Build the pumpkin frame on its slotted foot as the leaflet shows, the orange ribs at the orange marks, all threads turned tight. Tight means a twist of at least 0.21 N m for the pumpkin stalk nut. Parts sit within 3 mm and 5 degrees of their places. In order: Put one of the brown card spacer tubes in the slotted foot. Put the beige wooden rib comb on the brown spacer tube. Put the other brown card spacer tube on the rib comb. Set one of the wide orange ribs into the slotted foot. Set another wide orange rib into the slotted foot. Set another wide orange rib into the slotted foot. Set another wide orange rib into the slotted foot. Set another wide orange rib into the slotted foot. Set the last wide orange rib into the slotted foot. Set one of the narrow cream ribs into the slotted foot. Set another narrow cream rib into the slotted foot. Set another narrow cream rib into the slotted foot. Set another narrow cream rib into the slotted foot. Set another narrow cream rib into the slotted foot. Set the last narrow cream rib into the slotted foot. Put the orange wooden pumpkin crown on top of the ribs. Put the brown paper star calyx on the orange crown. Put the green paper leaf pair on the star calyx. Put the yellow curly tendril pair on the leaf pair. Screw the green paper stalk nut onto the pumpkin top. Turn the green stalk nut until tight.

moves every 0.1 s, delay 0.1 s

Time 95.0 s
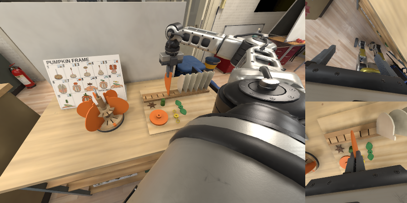C545 R520578380501600501597499525003e577531335 L413554225500600500567500574110e393520159 E452545

R462490461499465500500e488497508 Le501500500
R468492467499457500500
R473493473500453500500
R476495475499451500500
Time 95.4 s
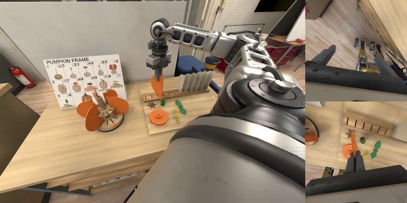C545 R505574364501600501571499571003e572530338 L413554225500600500567500574110e394520159 E452545

R477495477499450500500
R477494478500451500500
R477494478500451500500
R477495478499451500500
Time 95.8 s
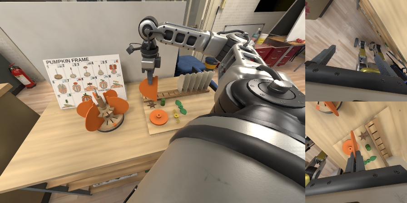C545 R495571354500600501504499600003e566530341 L413554225500600500567500574110e394520159 E452545

R476495478499450500500e479498507
R475494479500450500500e477496508
R475494480500451500500e477496507
R475494480500451500500
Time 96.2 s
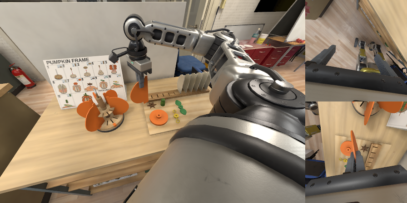C545 R484569344500600500434500575003e556529345 L413554225500600500567500574110e394520159 E452545

R475494481500451500500
R474494482499451500500
R473495483499451500500
R470494484500451501500
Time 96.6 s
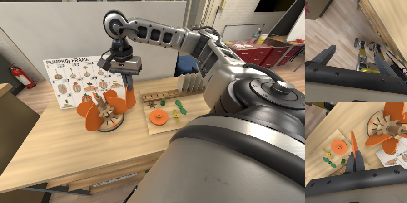C545 R473567336500600500401500511003e544528348 L413554225500600500567500574110e394520159 E452545

R467494485500452501500
R462494487500456500500e458494498
R458495488500462500500e457486495
R461499490501475501500e465487494
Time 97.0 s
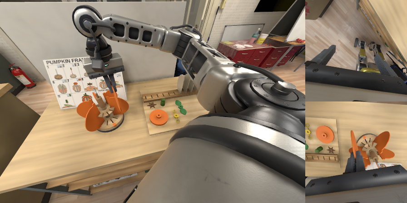C545 R458564330500600499416500445003e528528348 L413554225500600500567500574110e393520159 E452545

R470504492501488501500
R483508496
R494511499
R499508500500500500500
